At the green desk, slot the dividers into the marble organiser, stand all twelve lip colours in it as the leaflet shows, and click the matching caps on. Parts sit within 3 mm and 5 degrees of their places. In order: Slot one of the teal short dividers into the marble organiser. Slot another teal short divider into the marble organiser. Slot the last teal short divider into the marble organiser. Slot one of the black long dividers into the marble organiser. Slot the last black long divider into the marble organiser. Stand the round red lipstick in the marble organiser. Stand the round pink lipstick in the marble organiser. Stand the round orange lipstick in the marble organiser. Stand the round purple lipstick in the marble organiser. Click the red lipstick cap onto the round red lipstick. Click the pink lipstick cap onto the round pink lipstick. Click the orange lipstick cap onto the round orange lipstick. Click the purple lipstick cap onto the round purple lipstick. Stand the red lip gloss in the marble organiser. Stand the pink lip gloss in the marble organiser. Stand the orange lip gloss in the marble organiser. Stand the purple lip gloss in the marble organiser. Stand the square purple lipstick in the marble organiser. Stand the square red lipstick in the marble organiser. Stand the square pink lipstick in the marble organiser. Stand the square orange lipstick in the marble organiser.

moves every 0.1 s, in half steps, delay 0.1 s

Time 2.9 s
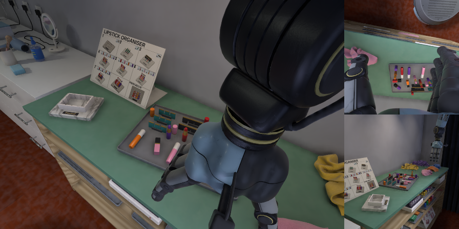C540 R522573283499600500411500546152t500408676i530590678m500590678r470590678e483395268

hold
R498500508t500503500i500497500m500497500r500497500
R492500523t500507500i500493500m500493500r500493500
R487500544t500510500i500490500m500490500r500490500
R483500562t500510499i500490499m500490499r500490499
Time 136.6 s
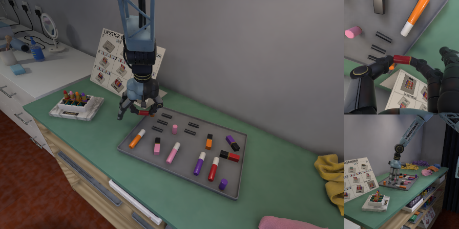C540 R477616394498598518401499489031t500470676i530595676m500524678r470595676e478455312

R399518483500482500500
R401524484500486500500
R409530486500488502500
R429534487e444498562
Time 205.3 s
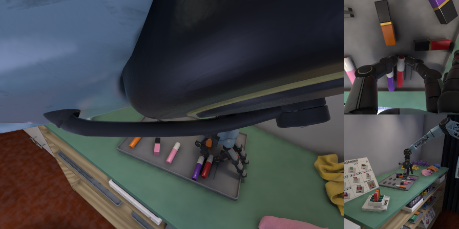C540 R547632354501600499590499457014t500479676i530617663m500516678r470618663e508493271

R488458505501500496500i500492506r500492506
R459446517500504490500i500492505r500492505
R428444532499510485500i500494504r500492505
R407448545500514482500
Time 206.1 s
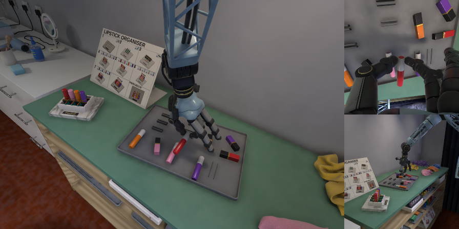C540 R520614367522598500581482445014t500479676i530603673m500516678r470601673e494464286

R412474538506516477500
R412474538506516477500i500496502r500498500
R414476539506518475500e443474574
R412478540509518473500i500497501r500499500e447486575
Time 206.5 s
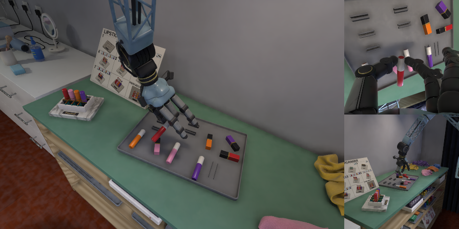C540 R502608375539592501570471434014t500479676i530599675m500516678r470597676e479451305

R405476543511518472500i500497501r500498501e441492582
R398474545512520470500e434500593
R398478545512520468500i500498501e431512596
R401480544514518468500e431520596
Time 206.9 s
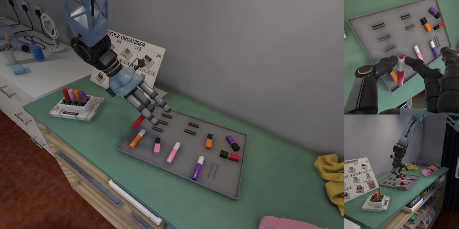C540 R481602384558581501552464423014t500479676i530596676m500516678r470595676e466449322

R403480542514516468500e427526595
R405478543516516469500e421530594
R403482542516516469500e417538593
R401482542516514467500e412544592
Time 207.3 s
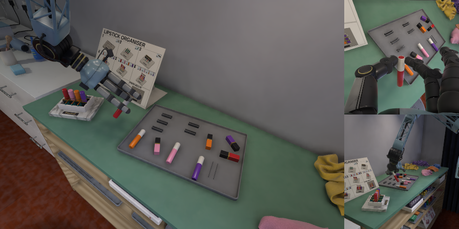C540 R460597394576565502534464413014t500479676i530595676m500516678r470595676e450454342

R401482544518514467500
R398480545520512468500
R396480545520512468500
R394482546520510468500
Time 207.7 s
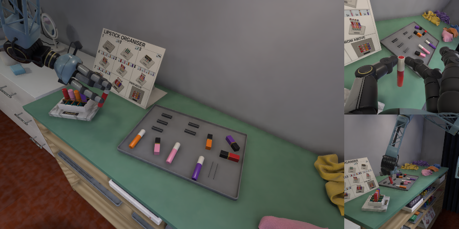C540 R439592404589546503517471406014t500479676i530595676m500516678r470595676e430463360

R391484549520510468500e390566564
R389484549520508468500e390570555
R389486549520506470500
R389488549519504472500
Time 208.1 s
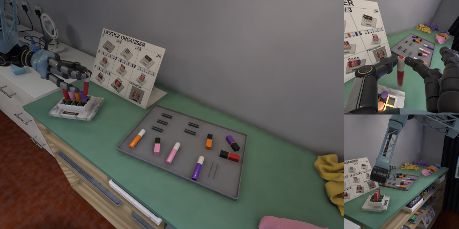C540 R415588414597524502506484401014t500479676i530595676m500516678r470595676e406475374

R391490549517502473500
R400500546514502477500e388562520
R412508540513502482500e383550508
R438516528509500488500e395536499
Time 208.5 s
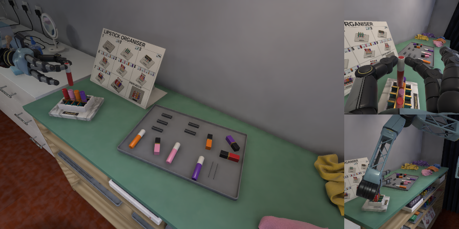C540 R392586425600506501501496400014t500479676i530595676m500516678r470595676e382489380

R463524516506498491500e421528495
R488518507e455518497
R497506503
hold
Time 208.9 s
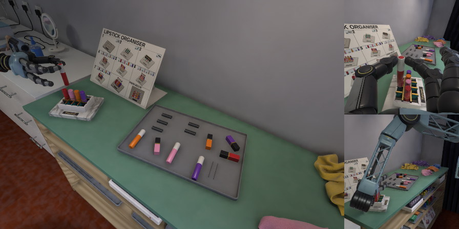C540 R385589428600500501501500400014t500479676i530595676m500516678r470595676e364495379

hold
R500514500e480504497
R500530500501500502500e466512496
R500542500e460524496
